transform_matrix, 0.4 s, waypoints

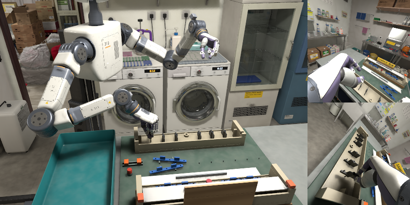R 465 -255 80, 14 -11 -98, 91 40 8, 0, tips 15 37 125, 17 50 125, 6 45 65, -10 42 58, -22 41 52. L 622 43 374, 0 -78 -62, -98 12 -15, 8, tips 15 -30 125, 15 -63 126, 6 -43 74, -10 -41 66, -21 -39 60. Camera 834 -1050 717, -36 80 -47, 92 40 -1
right matrix: -0.385 0.913 0.135 0.465 0.910 0.400 -0.108 -0.255 -0.153 0.081 -0.985 0.080; gripper: 0.000; thumb: 0.015 0.037 0.125; index: 0.017 0.050 0.125; middle: 0.006 0.045 0.065; ring: -0.010 0.042 0.058; little: -0.022 0.041 0.052
left matrix: -0.196 -0.981 0.002 0.622 -0.610 0.120 -0.783 0.043 0.768 -0.154 -0.621 0.374; gripper: 0.008; thumb: 0.015 -0.030 0.125; index: 0.015 -0.063 0.126; middle: 0.006 -0.043 0.074; ring: -0.010 -0.041 0.066; little: -0.021 -0.039 0.060

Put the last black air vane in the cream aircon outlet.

right matrix: -0.373 0.921 0.116 0.466 0.915 0.385 -0.120 -0.254 -0.155 0.062 -0.986 0.074; thumb: 0.017 0.046 0.122; index: 0.017 0.048 0.123; ring: -0.010 0.041 0.058; little: -0.021 0.041 0.052
left matrix: -0.196 -0.981 0.002 0.622 -0.609 0.120 -0.784 0.043 0.768 -0.154 -0.621 0.374; middle: 0.006 -0.044 0.074
